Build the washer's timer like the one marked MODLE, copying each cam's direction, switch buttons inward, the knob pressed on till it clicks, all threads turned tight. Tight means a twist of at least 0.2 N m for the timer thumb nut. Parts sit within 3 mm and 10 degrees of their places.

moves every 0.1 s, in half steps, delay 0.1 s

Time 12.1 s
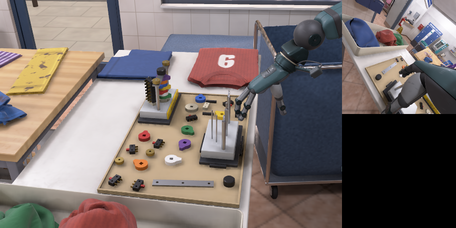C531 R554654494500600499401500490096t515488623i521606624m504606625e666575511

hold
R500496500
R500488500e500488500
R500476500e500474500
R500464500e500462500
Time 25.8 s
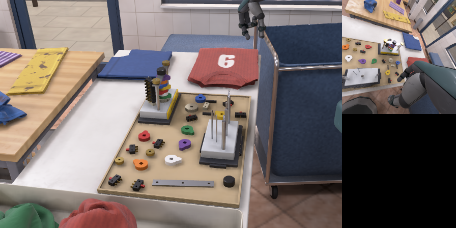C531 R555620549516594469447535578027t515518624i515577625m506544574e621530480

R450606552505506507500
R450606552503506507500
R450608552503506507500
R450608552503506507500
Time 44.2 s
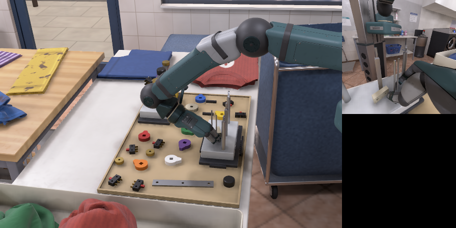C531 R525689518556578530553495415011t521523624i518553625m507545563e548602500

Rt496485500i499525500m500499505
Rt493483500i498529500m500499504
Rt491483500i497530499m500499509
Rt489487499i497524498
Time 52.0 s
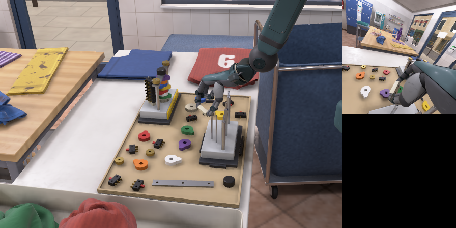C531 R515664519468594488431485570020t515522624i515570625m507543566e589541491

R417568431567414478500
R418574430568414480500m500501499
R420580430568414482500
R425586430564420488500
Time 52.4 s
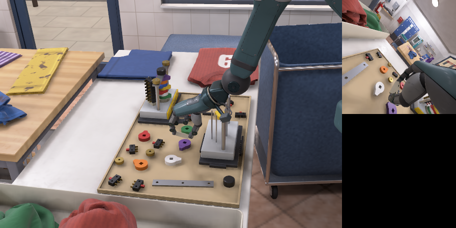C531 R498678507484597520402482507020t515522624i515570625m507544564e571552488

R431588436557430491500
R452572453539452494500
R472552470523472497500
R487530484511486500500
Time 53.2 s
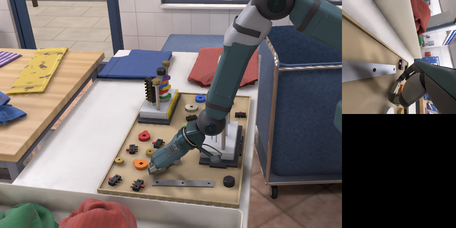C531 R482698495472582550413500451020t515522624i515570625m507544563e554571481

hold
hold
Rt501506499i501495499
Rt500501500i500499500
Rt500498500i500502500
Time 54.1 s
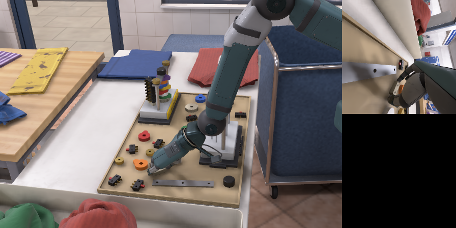C531 R482698495472582550413500451028t515517624i515576626m507544565e554572481

Ri500501500m500500506
Rt500501500m500500505
Rm500500504
hold
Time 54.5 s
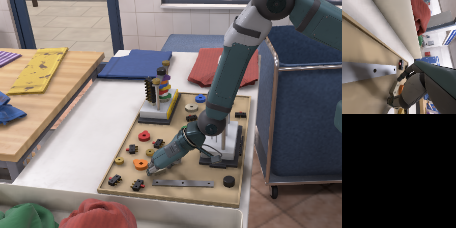C531 R482698495472582550413500451030t515515624i515578626m507544572e554572481

R497502499497502499500m500500502
R497504499
hold
hold
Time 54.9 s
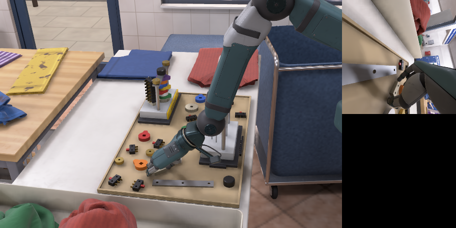C531 R482698495473583549413500451030t515516624i515578626m507544574e554572481

hold
Ri500499500
R498502501
hold
Ri500499499
hold
hold
R496502502i500501500
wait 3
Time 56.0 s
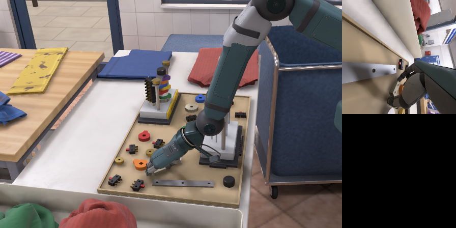C531 R481699495473583549412500452030t515516624i515578625m507544574e554572482

Rt500505500i500496500
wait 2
Rt501505500i500496500
Rt501505500
R499502498i500496501
Rt501505500i500496501
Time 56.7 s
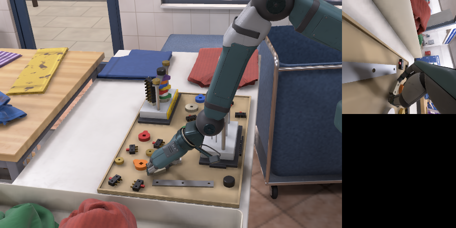C531 R481699495473583549413500452024t514520625i515573625m507544574e554572482

Rt501506500i500495500
Rt501504499i501497499m500500499
Rt501504499i501496499m500500497
Rt501507499i501494499
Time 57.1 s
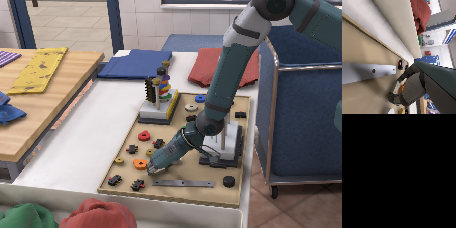C531 R481699495473583549413500451021t514521625i515571626m507544574e554572482

Rm500500497
R498500501489510494500m500500497
R495500504472526486500
R494500507458542483500
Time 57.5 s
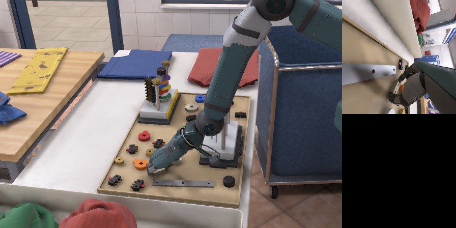C531 R481699495475584547411500454020t514522625i515571626m507544571e554572482

R493500509453552485500
R494500511451558488500
R497502512452562494500
R500502511452564501500
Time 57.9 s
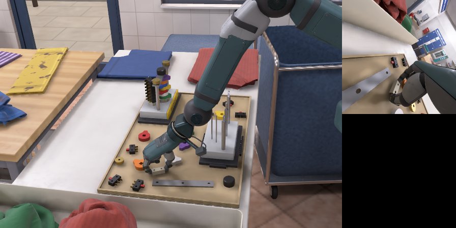C531 R481698495496597523401500487020t513522625i515571626m507544569e555571484

R502504510454564504500
R502504510456564510500
R505504511457564516500
R508506509457562522500t503506499m500500499
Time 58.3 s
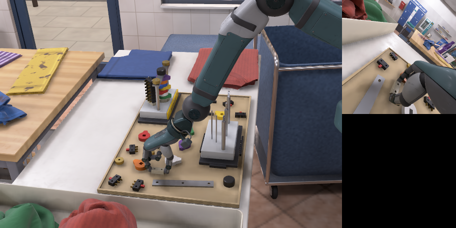C531 R481698496497600491405500532020t513522625i515571626m507544569e555571486

R509508507457560527500
R510510504459554531500
R508510503464544533500
R506508504474530526500
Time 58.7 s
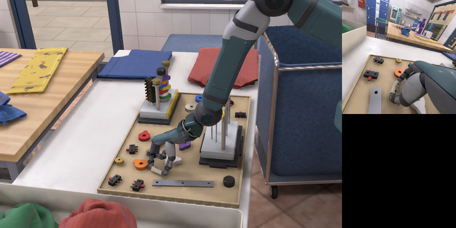C531 R481698496470590468427500568020t514523624i515572626m507544568e555572488

R503508503487516516500
R503506503494506507500
hold
R501504502498502501500
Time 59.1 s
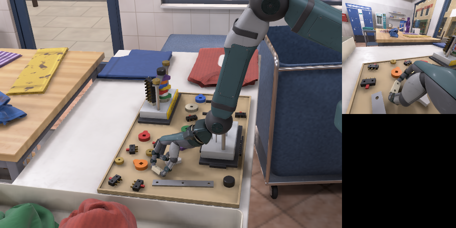C531 R482698496454581463437500578020t516523624i515571626m507544568e554575489

hold
R500504500500500500500
hold
hold
Rt500503500i500497500
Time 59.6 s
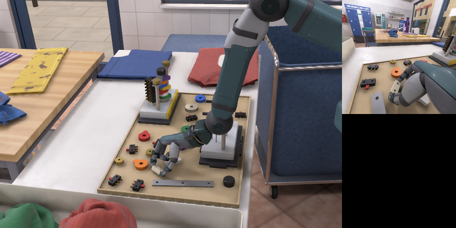C531 R482698496453580463438500578020t516523624i515571626m507544568e554575489

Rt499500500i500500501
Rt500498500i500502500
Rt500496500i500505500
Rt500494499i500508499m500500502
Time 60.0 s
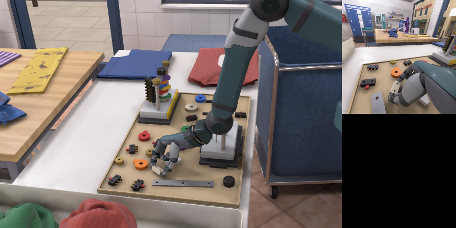C531 R482698497453580463438500578021t516521625i516571626m507544568e554575489

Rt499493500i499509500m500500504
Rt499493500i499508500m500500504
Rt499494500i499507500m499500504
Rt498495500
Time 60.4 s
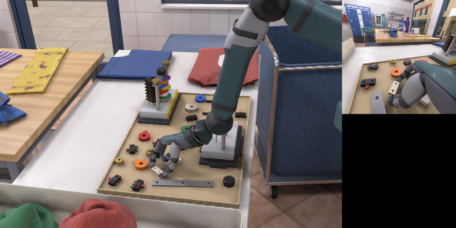C531 R482699496454580463438500578028t516517624i516576625m507544572e554575489

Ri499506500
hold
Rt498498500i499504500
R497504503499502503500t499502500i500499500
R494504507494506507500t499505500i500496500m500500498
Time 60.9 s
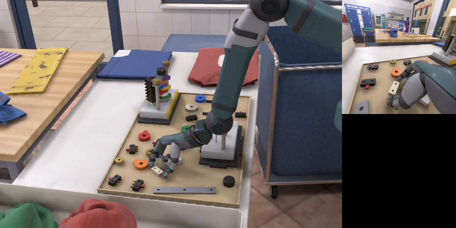C531 R482699496453580463438500578033t516514624i515579625m506544574e554575489

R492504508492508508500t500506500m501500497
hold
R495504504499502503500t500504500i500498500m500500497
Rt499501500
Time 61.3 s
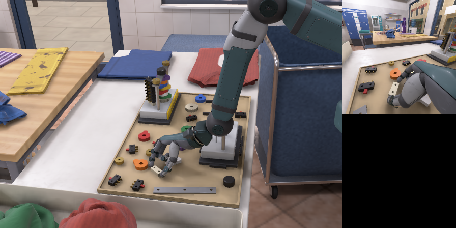C531 R480699498449577462441501581027t516518624i515575625m506544571e553576490

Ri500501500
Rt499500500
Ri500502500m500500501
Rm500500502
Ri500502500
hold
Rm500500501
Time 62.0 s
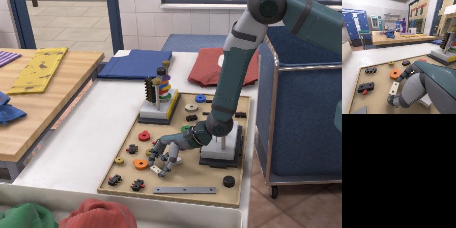C531 R480699498448577462441501581027t515518624i516576625m506544571e553577490

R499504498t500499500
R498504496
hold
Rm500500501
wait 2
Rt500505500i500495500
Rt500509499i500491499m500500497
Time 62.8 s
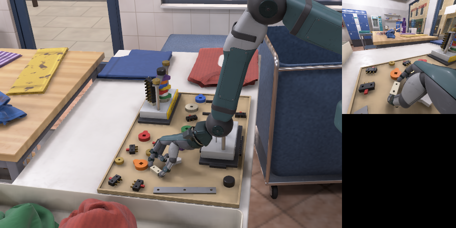C531 R480699497448577462441501581027t516518624i516576625m506544573e553577489

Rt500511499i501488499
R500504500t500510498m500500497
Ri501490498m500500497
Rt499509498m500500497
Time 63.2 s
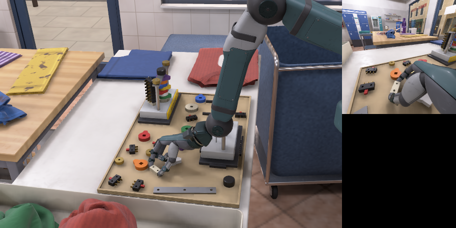C531 R480699497448577462441500581019t516523624i516572625m506544570e553577489

R504494498505496496500m500500497
R510480502512490486500m500500497
R517464510523478473500t500507499i500492499m500500497
R527454517533462456500t501504500i500495500
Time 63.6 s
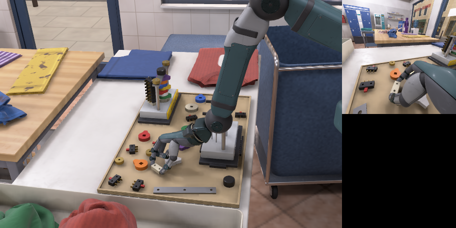C531 R482696498455582464437500578019t515523624i516572625m506544566e554574489

R529452518539446444500t501503500i500496500m500501499
R529454518539434438500t501505499i501495499
R529458516534424436500t501507499i501494499
R528464514526418439500t501508499i501493499m500500499
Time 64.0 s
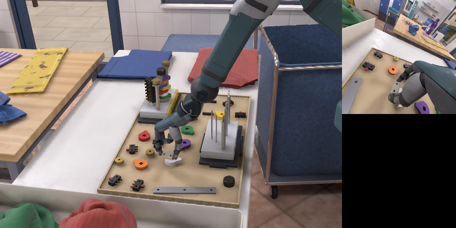C531 R490688502504598481413513548021t516522624i515572625m506545564e563562489

R525468513518414440500t500509498i500492498
R525472513511412443500t500509498i501490498
R528474510503410445500m500501499
R530476509494410446500
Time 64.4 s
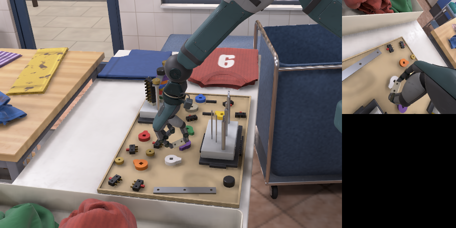C531 R497681506547588509412548494020t516523624i515571625m506544563e562562489

R533476510487410449500
R534476514477410451500
R537474515469412452500
R539474516462414455500
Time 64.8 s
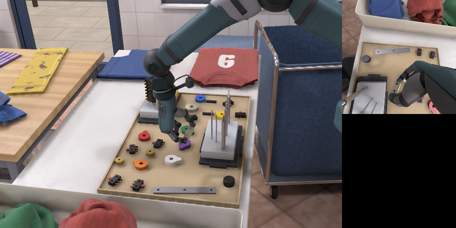C531 R505675510560571537455568442020t516523624i515571625m506545563e557570490

R542470517452418458500
R545468520443422459500
R547466524438430461500
R548464527433440465500
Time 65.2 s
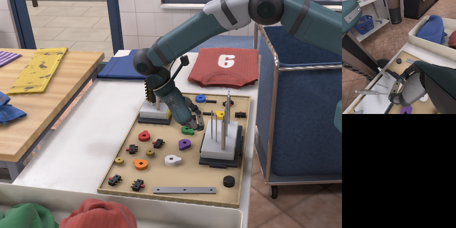C531 R514668514555570546518544412020t516523624i515571625m506545563e553578493

R545468524441456473500
R539478520455472482500
R525488513471486488500
R513494505486494493500t501508499i501492499
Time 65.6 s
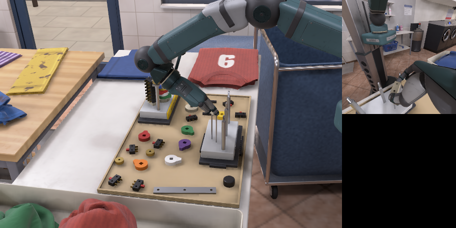C531 R523662519555576534548505412020t516523624i515571625m506545563e553582498

R504498500494498496500t500504499i500496499
R502500499t500503500i500497500m500499502
Rm500499503
hold
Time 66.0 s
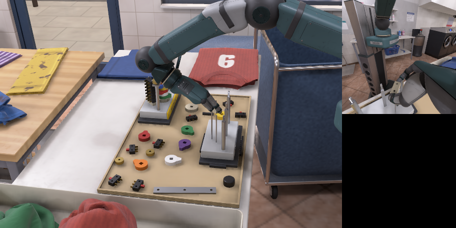C531 R524661519556577531549500413021t516522624i515572625m506545564e553583499

Rt501505499i501494499
hold
hold
R497504499499498498500
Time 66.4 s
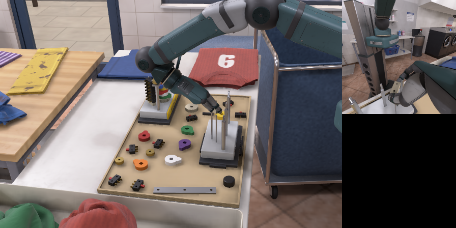C531 R524661519556576531549500413021t516522624i515571625m506544566e553583499

R496510500497498497500
R496520500
R498528501
R500534500
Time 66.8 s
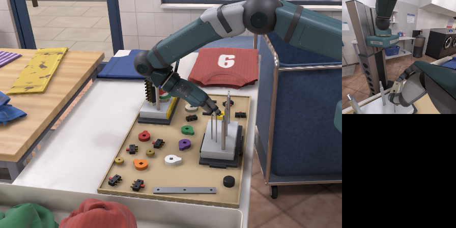C531 R523664519557576531550498413021t516522624i516571625m506544566e552586499

R500536500
R502544499
R500556500
R500570500
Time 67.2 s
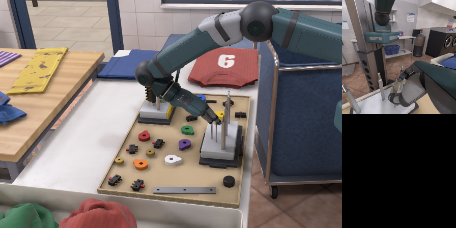C531 R523673519557576531550498413021t516522624i516571625m506544566e550591500

R500574500
R500564500
R500546500
R500526500
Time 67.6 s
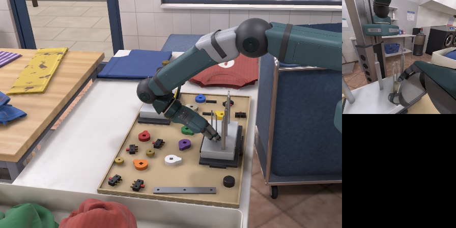C531 R523687519557576531550498413021t516522624i516571625m506544566e548602501

hold
Rt499506499i500494499m500500501
Rt498507499i500493499
Rt498506499i500494499m501500500
Rt499502500i500498500m500500499
Rt500499500i500501500
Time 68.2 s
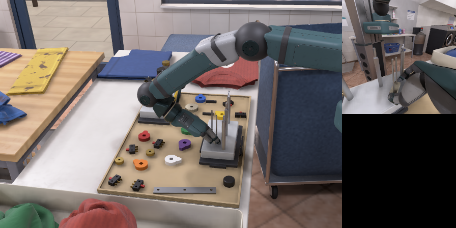C531 R523689519557576531550498413021t517522624i515572625m506544566e548604501

Rt500496500i500504500
Rt500494500i500506500
Rt498494500i500506500m500499504
Rt497494500i500506500m500500506
Rm500500506
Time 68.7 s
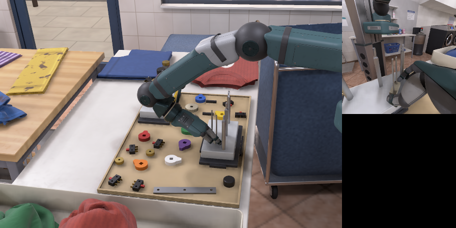C531 R523689519557576531550498413027t518518624i515577625m506544567e548604501

Rt496495500i500502500m500500505
Ri500499500
R500494500t495496500
R500470500t495497500m500500501
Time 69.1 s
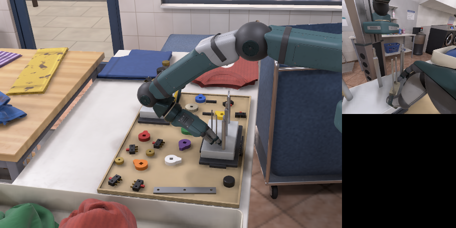C531 R523689519557576531550498413031t517515624i515579625m506544573e548604501

R500438500t497499500
R501406502t501502500
R503390501t502503500
R501396502507506501500
